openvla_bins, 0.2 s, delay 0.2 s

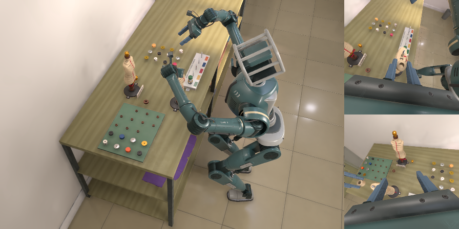R 52 -432 1864, -73 48 49, -9 -78 62, 77. L 22 -235 1800, 19 -12 97, 97 20 -17, 25. Base. Camera 1585, 0 -62 -78

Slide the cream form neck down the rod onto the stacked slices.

128 128 128 128 128 128 180 131 122 137 129 131 132 3 128 128 128
